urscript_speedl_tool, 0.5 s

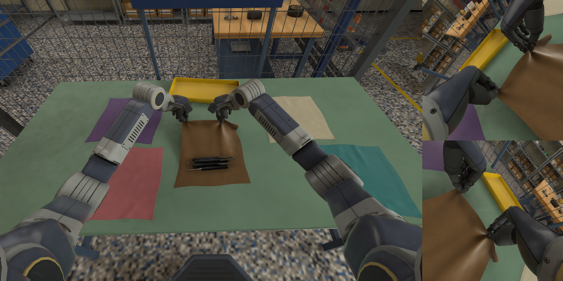R 39 542 530, -2 100 3, -45 -3 89, 0, tips 15 40 125, 21 50 126, 2 47 125, -13 47 122, -28 49 109. L -110 541 526, 2 100 3, -39 4 -92, 0, tips 17 -46 123, 22 -56 127, 5 -39 121, -13 -47 122, -28 -49 109. Base. Head 0 52. Camera 1453, 0 79 61, 100 0 0

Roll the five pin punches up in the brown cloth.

speedl(in_tool([0.001, -0.006, 0.011, 0.00, 0.00, 0.00]), a=5) # right
rq_move(254) # right
set_thumb([0.000, 0.000, 0.000]) # right
set_index([0.000, 0.000, 0.000]) # right
set_middle([0.000, 0.000, 0.000]) # right
set_ring([0.000, 0.000, 0.000]) # right
set_little([0.000, 0.000, 0.000]) # right
speedl(in_tool([0.002, 0.006, 0.012, 0.00, 0.00, 0.00]), a=5) # left
rq_move(255) # left
set_thumb([0.000, 0.000, 0.000]) # left
set_index([0.000, 0.000, 0.000]) # left
set_middle([0.000, 0.000, 0.000]) # left
set_ring([0.000, 0.000, 0.000]) # left
set_little([0.000, 0.000, 0.000]) # left
set_base([0.000, 0.000, 0.000])
set_head([0.00, 0.00])
